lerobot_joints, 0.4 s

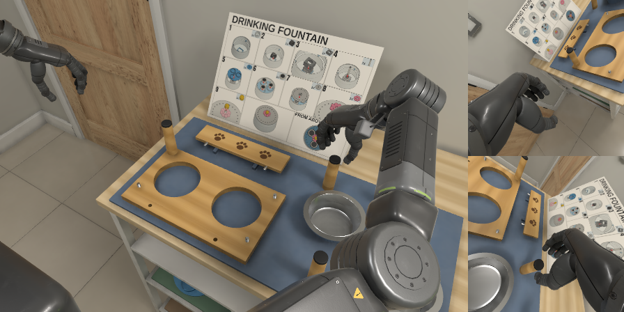R joints 86 31 -61 46 99 -82 -59, 642 -238 134, 0 0 -100, 33 94 0, 47, tips 15 16 124, 21 77 125, 4 77 125, -12 78 122, -27 80 110. L joints 66 79 -38 112 93 -76 1, 441 351 215, 0 0 -100, -87 50 0, 46, tips 15 -16 124, 21 -77 125, 4 -78 125, -12 -78 122, -27 -80 109. Torso joints 238. Base. Camera 64 -334 681, 59 37 -71, 51 -86 -2
{"right_j1.pos": 86.0, "right_j2.pos": 31.5, "right_j3.pos": -61.1, "right_j4.pos": 46.3, "right_j5.pos": 99.2, "right_j6.pos": -81.9, "right_j7.pos": -59.1, "right_grip.pos": 48, "right_thumb_x.pos": 14.8, "right_thumb_y.pos": 15.9, "right_thumb_z.pos": 124.1, "right_index_x.pos": 21.5, "right_index_y.pos": 77.4, "right_index_z.pos": 125.1, "right_middle_x.pos": 3.8, "right_middle_y.pos": 77.5, "right_middle_z.pos": 125.4, "right_ring_x.pos": -12.4, "right_ring_y.pos": 77.8, "right_ring_z.pos": 121.9, "right_little_x.pos": -27.5, "right_little_y.pos": 79.9, "right_little_z.pos": 109.6, "left_j1.pos": 65.7, "left_j2.pos": 78.9, "left_j3.pos": -38.2, "left_j4.pos": 111.9, "left_j5.pos": 92.8, "left_j6.pos": -76.3, "left_j7.pos": 1.3, "left_grip.pos": 48, "left_thumb_x.pos": 15.0, "left_thumb_y.pos": -16.4, "left_thumb_z.pos": 124.2, "left_index_x.pos": 20.9, "left_index_y.pos": -77.5, "left_index_z.pos": 125.3, "left_middle_x.pos": 4.2, "left_middle_y.pos": -77.5, "left_middle_z.pos": 125.4, "left_ring_x.pos": -12.4, "left_ring_y.pos": -78.1, "left_ring_z.pos": 121.7, "left_little_x.pos": -27.4, "left_little_y.pos": -80.1, "left_little_z.pos": 109.3, "t1.pos": 238.3, "forward.pos": 0.0, "left.pos": 0.0, "turn_left.pos": 0.0}

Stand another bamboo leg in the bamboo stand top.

{"right_j1.pos": 81.7, "right_j2.pos": 31.5, "right_j3.pos": -60.6, "right_j4.pos": 46.4, "right_j5.pos": 98.3, "right_j6.pos": -78.7, "right_j7.pos": -61.1, "right_grip.pos": 35, "right_thumb_x.pos": 14.9, "right_thumb_y.pos": 23.1, "right_thumb_z.pos": 124.1, "right_index_x.pos": 21.5, "right_index_y.pos": 71.6, "right_index_z.pos": 125.1, "right_middle_x.pos": 3.8, "right_middle_y.pos": 69.8, "right_middle_z.pos": 125.4, "right_ring_x.pos": -12.4, "right_ring_y.pos": 69.3, "right_ring_z.pos": 121.9, "right_little_x.pos": -27.5, "right_little_y.pos": 75.7, "right_little_z.pos": 109.6, "left_j1.pos": 65.7, "left_j2.pos": 78.9, "left_j3.pos": -38.2, "left_j4.pos": 111.9, "left_j5.pos": 92.8, "left_j6.pos": -76.3, "left_j7.pos": 1.3, "left_grip.pos": 48, "left_thumb_x.pos": 15.2, "left_thumb_y.pos": -16.2, "left_thumb_z.pos": 124.2, "left_index_x.pos": 20.9, "left_index_y.pos": -77.9, "left_index_z.pos": 125.6, "left_middle_x.pos": 4.1, "left_middle_y.pos": -77.8, "left_middle_z.pos": 125.4, "left_ring_x.pos": -12.4, "left_ring_y.pos": -78.3, "left_ring_z.pos": 121.6, "left_little_x.pos": -27.4, "left_little_y.pos": -79.9, "left_little_z.pos": 109.4, "t1.pos": 238.2, "forward.pos": 0.0, "left.pos": 0.0, "turn_left.pos": 0.0}
